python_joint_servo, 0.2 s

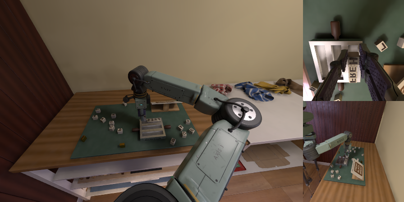R joints 61 103 -75 116 -72 97 -32, 646 -3 90, 1 0 -100, 100 -1 1, 23. Torso joints 593. Base. Camera 241 -10 515, 78 -9 -62, -11 -99 0
arm.servo_j([1.057, 1.797, -1.316, 2.020, -1.258, 1.689, -0.552])
arm.gripper.move(0.023)
torso.move(0.593)
base.move(0.000, 0.000, 0.000)

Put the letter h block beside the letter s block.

arm.servo_j([1.061, 1.795, -1.318, 2.025, -1.261, 1.692, -0.558])
arm.gripper.move(0.000)
